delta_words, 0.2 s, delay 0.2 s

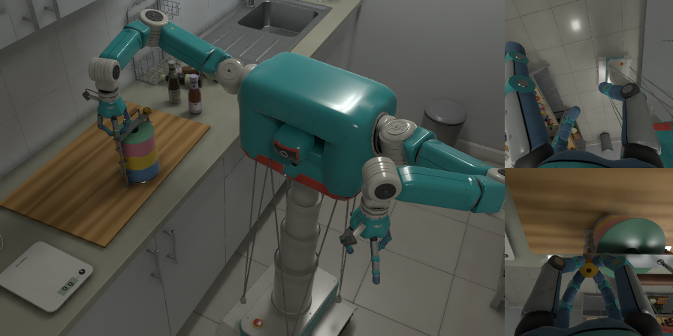R -399 926 1226, 0 100 0, 93 0 36, 19, tips 0 -16 123, 16 0 123, 0 16 122, -16 0 122. L 270 868 726, 0 100 0, -100 0 -10, 43, tips 0 28 123, 96 0 109, 0 -28 123, -96 0 108. Base. Camera 1167, 1 66 75, 100 -2 0

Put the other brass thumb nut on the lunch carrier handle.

R down 2 near 2 tipaway 0 close 15t500511495i484500492m500484492r516500492 L left 1 tipaway 0 open 1t500500500i500500501m500500500r500500500 B500500500
